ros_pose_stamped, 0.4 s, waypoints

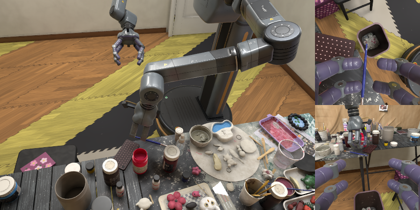R 531 181 168, 14 94 -31, 99 -15 0, 78, tips 22 -48 176, 22 49 176, -22 48 176, -22 -49 176. L 537 532 58, 10 -13 -99, -46 -89 6, 23, tips 22 24 156, 22 -19 156, -22 -18 156, -22 19 156. Camera 662 1130 843, -21 -67 -72, -97 24 6
right_pose: {position: {x: 0.5311, y: 0.1806, z: 0.1685}, orientation: {x: -0.612, y: -0.528, z: -0.445, w: 0.385}}
right_gripper: {position: 0.0778}
right_thumb: {thumb_x: 0.0220, thumb_y: -0.0483, thumb_z: 0.1763}
right_index: {index_x: 0.0221, index_y: 0.0486, index_z: 0.1759}
right_middle: {middle_x: -0.0221, middle_y: 0.0484, middle_z: 0.1757}
right_ring: {ring_x: -0.0221, ring_y: -0.0487, ring_z: 0.1757}
left_pose: {position: {x: 0.5370, y: 0.5322, z: 0.0582}, orientation: {x: 0.969, y: -0.234, z: 0.066, w: 0.049}}
left_gripper: {position: 0.0231}
left_thumb: {thumb_x: 0.0220, thumb_y: 0.0237, thumb_z: 0.1564}
left_index: {index_x: 0.0221, index_y: -0.0186, index_z: 0.1562}
left_middle: {middle_x: -0.0221, middle_y: -0.0183, middle_z: 0.1557}
left_ring: {ring_x: -0.0221, ring_y: 0.0187, ring_z: 0.1562}

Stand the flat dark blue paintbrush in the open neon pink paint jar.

right_pose: {position: {x: 0.5314, y: 0.1808, z: 0.1682}, orientation: {x: -0.613, y: -0.528, z: -0.445, w: 0.385}}
right_gripper: {position: 0.0784}
right_index: {index_x: 0.0221, index_y: 0.0490, index_z: 0.1759}
right_middle: {middle_x: -0.0221, middle_y: 0.0481, middle_z: 0.1757}
right_ring: {ring_x: -0.0221, ring_y: -0.0490, ring_z: 0.1758}
left_pose: {position: {x: 0.5253, y: 0.5365, z: 0.0343}, orientation: {x: 0.958, y: -0.275, z: 0.081, w: 0.025}}
left_gripper: {position: 0.0129}
left_thumb: {thumb_x: 0.0220, thumb_y: 0.0174, thumb_z: 0.1544}
left_index: {index_x: 0.0221, index_y: -0.0119, index_z: 0.1532}
left_middle: {middle_x: -0.0221, middle_y: -0.0121, middle_z: 0.1531}
left_ring: {ring_x: -0.0221, ring_y: 0.0115, ring_z: 0.1532}
